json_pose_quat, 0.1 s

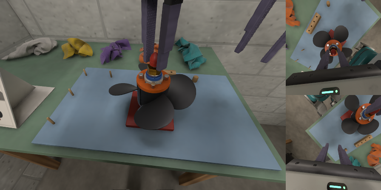R 385 -238 235, 0 0 -100, 78 63 0, 40. L 387 -27 211, -1 0 -100, -78 -63 0, 34. Base. Head 0 48. Camera 149 0 355, 67 0 -74, 0 -100 0
{"right": {"position": [0.385, -0.238, 0.235], "rotation": [0.002, -0.430, -0.903, 0.000], "gripper": 0.040}, "left": {"position": [0.387, -0.027, 0.211], "rotation": [0.001, 0.903, -0.430, -0.004], "gripper": 0.034}, "base": [0.000, 0.000, 0.000], "head": [0.000, 0.837]}

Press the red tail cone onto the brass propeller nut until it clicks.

{"right": {"position": [0.385, -0.237, 0.235]}, "left": {"position": [0.387, -0.028, 0.227]}, "head": [-0.001, 0.836]}
